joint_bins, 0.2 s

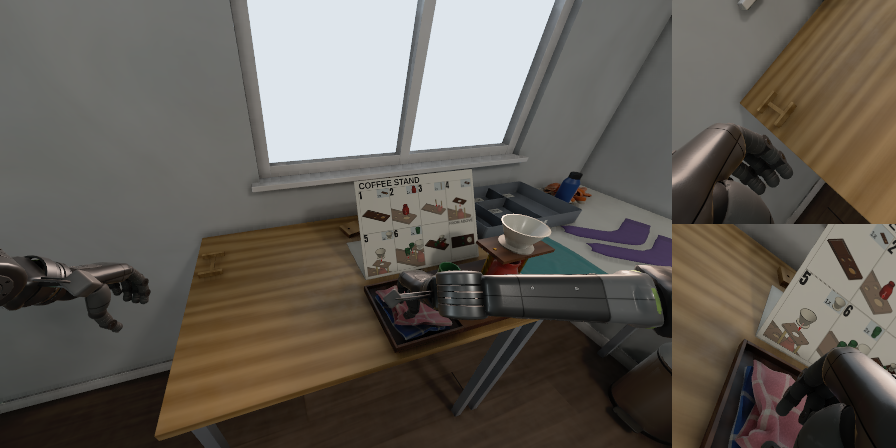R joints 105 60 -118 123 38 -59 85, 487 -236 860, 11 1 -99, 99 -3 11, 14, tips 15 25 124, 15 65 125, 6 44 74, -10 40 66, -21 39 59. L joints 69 73 -54 116 70 -71 29, 478 323 953, -1 0 -100, -98 20 1, 45, tips 15 -16 125, 21 -76 125, 4 -77 125, -12 -76 121, -28 -79 109. Torso joints 244. Base. Camera 126 -12 1351, 82 -13 -55, -14 -99 1

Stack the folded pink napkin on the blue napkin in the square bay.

124 126 128 126 124 128 131 20 128 131 128 128 130 129 128 128 128 128 128 128 128 128 128 128 128 128 128 128 128 128 119 128 128 128 128 128 128 128 128 128 128 128 128 128 128 128 128 128 128 128
